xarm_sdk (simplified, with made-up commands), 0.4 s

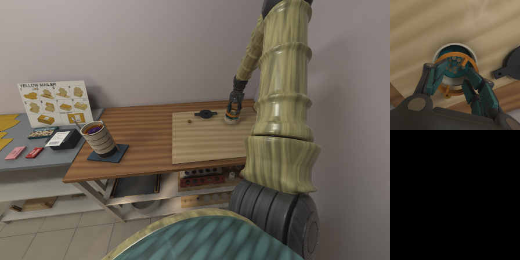R 517 -834 83, 1 0 -100, 99 17 1, 53. Base. Head -44 43. Camera 110 -61 677, 53 -51 -68, -69 -72 0
arm.set_servo_cartesian([517.1, -833.8, 83.5, 179.6, 0.0, 99.6])
arm.set_gripper_position(402)
base.move(0.0, 0.0, 0.0)
head.move(-43.9, 43.0)

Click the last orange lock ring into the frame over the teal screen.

arm.set_servo_cartesian([512.7, -825.8, 75.6, 179.6, -0.1, 99.6])
arm.set_gripper_position(407)
base.move(0.0, -0.1, 0.0)
